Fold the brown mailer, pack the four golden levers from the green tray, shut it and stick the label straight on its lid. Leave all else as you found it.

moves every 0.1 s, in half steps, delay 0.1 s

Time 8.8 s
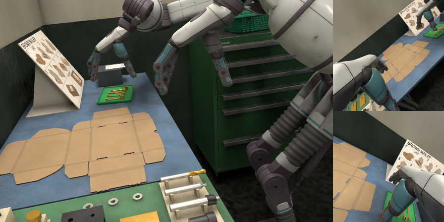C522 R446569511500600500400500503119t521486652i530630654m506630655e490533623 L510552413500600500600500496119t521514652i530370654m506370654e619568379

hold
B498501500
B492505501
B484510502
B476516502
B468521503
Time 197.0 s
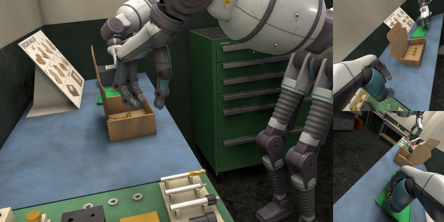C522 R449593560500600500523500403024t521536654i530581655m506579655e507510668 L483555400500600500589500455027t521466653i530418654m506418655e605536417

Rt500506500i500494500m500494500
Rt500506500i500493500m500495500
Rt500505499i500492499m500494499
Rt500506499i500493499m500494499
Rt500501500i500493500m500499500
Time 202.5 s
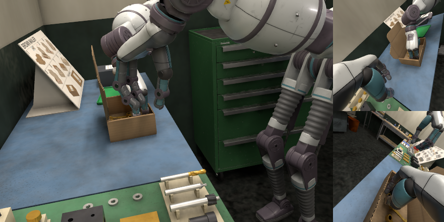C522 R471593463500600500527500404006t522544653i530570655m506571655e495517592 L483555400500600500589500455027t521466653i530418654m506418655e605537417

hold
hold
hold
R499500502
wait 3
Le506492491
Le515474478
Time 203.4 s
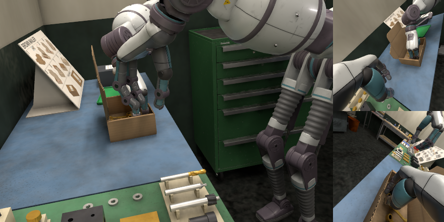C522 R471593464500600500527500404006t522544653i530570655m506571655e494517593 L483555400500600500589500455027t521466653i530418654m506418655e605537417

L500498500e523460468
Le524454467
R502500501 Le523456470
Le522454472
Le519452473
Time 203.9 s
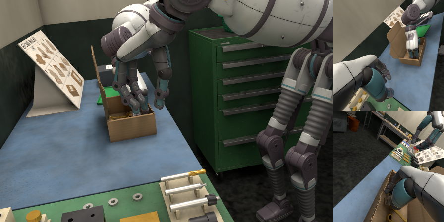C522 R471593464500600500527500404006t522544653i530570655m506571655e494517593 L483555400501600499589499455027t521466653i530418654m506418655e610527410

Le518454477
Le515454478
Le515452480
hold
Le505486493
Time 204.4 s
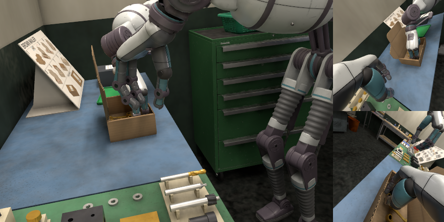C522 R471593464500600500527500404006t522544653i530570655m506571655e494517593 L483555400501600499589499455027t521466653i530418654m506418655e614514404

hold
hold
hold
hold
Rt500504499i500498499m500498499 Lt500503500i500497500m500497500
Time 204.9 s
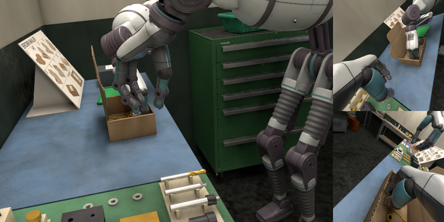C522 R471593464500600500527500404006t522544653i530570655m506571655e494517593 L483555400500600500589500455027t521466653i530418654m506418655e614513403

Rt499500500i500499500m500499500 Lt500507500i500494500m500493500
Rt500499500i500501500m500501500 Lt500507500i500493500m500493500
Rt500499500i500501500m500501500
Rt500499500i500502500m500502500
Rt500499500i500502500
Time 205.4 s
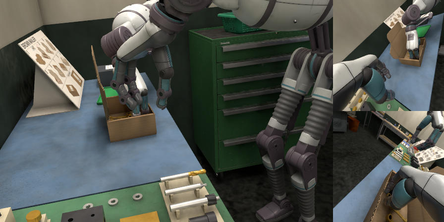C522 R471593464500600500527500404010t522542653i530571655m506573655e494517593 L483555400500600500589500455041t521473653i530411654m506411655e614513403

Rt500495500i500506500m500506500
Rt500492500i500509500m500508500
Rt500490500i500512500m500511500
Rt500491500i500511500m500509500
Rm500507500
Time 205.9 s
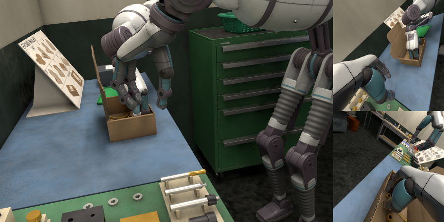C522 R471593464500600500527500404029t521533653i530582655m506582655e494517593 L483555400500600500589500455041t521473653i530411654m506411655e614513403

hold
Rm500503499
hold
L496498509497514503500
L490492530493536508500
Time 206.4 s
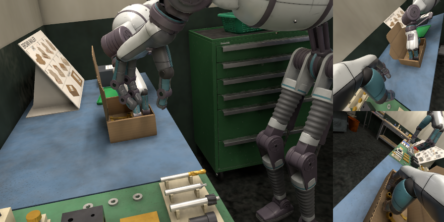C522 R471593464500600500527500404038t521529653i530587655m506588654e494517593 L483555400500600500589500454041t521473653i530411654m506411655e614513403

L485490548492552510500
L485488554491558511500
R497486501m500500501 L484490552489560511500
R497458501m500499501 L484490550489560511500e454494518
R496424505 L486488550490560509500e454490518
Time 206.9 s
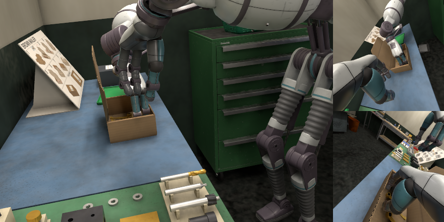C522 R471591464500600500527500404039t521529653i530587655m506588654e494517593 L479552412488599493557501418041t521473653i530411654m506411655e607514406

R497394507 L486488550492560510500e453492520
R494390526498490506500 L485492552492560510500
R481402553498470516500e484450550 L485490548489558511500
R470422581497452523500e489460560 L484490550489558511500
R462430595496444526500e492468568 L484490550490558509500
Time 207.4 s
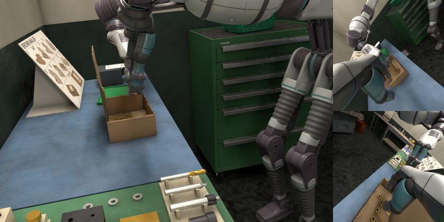C522 R468566472491600498540501408038t521529653i530587655m506587655e490504601 L475549425474596494506496400041t521473653i530411654m506411655e595513411

R460434600495442528500e494472573 L482488549490560509500
R459438602495442528500e497472572 L482490549489560511500
R454444592498446527500e499474560 L477492540490552509500
R449452574497454523500e500478539 L467494528491540507500
R442472543500468515500e499486508 L454500514494526504500
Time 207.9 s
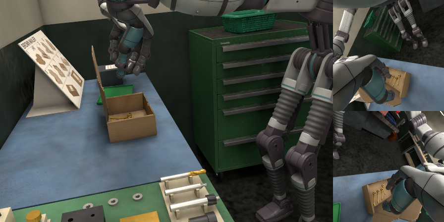C522 R456549496470594483578513438038t521529653i530587655m506587655e489497620 L469546437463593503457485411041t521473653i530411654m506411655e583509418

R433494510501484507500e497494475 L443506497497512501500
R446504489e496498462 L450506491
R471506491 L475504492
L494500498
hold
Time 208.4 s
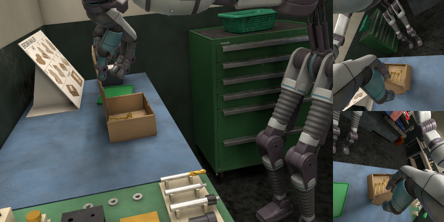C522 R444547498469593479583516447038t521529653i530587655m506587655e489495618 L459548437463593504450484415041t521473653i530411654m506411655e570505427

R504498501 L504496501
hold
hold
R496506499 L494504498
hold
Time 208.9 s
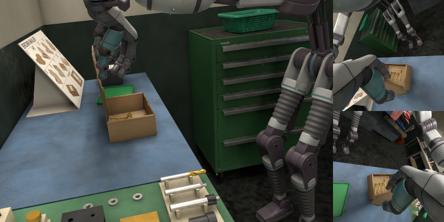C522 R444547498468593480583517447038t521529653i530587655m506587655e489495618 L459547437462593504450483415041t521473653i530411654m506411655e570505427

R500502500
hold
hold
R496502499 L496504499i500501500m500501500
R484512496t500496500i499503500m500503500 L486512492t500502500i500499500m500498500
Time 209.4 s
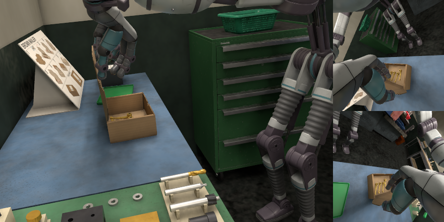C522 R444547498468592480583517447038t521529653i530587655m506587655e489495617 L459547437462593504450483415041t521473653i530411654m506411655e570504427

R474522494500502500500 L477522487500502500500
R473532491t500497500i500503500 L473530487m500498500
R478534489500502500500 L478534491
R488536487 L485536500
R496532490e501510487 L493534506498500499500
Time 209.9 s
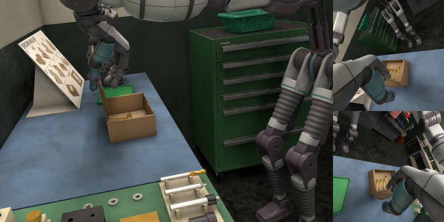C522 R438554496468593480582517446045t521526653i530591655m506590655e489498613 L453554434463593505449484415044t521474653i530410654m506409655e564504433

R503522493 L497522507
hold
hold
hold
hold
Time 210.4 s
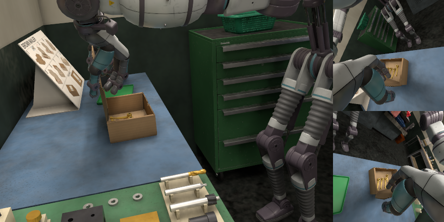C522 R439558495468593480582517446045t521526653i530591655m506590655e489500611 L453558435463593504449483416044t521474653i530410654m506409655e562505435

hold
R500498500
R500496500 L500498500
hold
hold
hold
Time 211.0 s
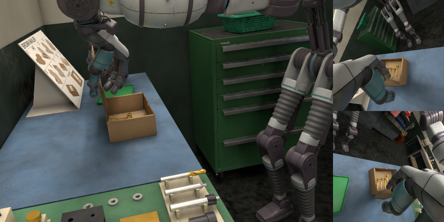C522 R439558495468593480582517446045t521526653i530591655m506590655e489500611 L453557435463593504449483416044t521474653i530410654m506409655e562505435

Rt500503500i500499500m500498500 L500500500t500498500i500501500m500502500
Rt500506500i500495500m500494500 Lt500494500i500504500m500506500
hold
Rt500505500i500495500m500494500 Lt500495500i500504500m500506500
Rt500504500i500495500m500500499 Lt500496500i500504500m500506500
R500500500t500504500i500495500 Lt500496500i500504500m500506500
Rt500504500i500495500 Lt500496500i500504500m500506500
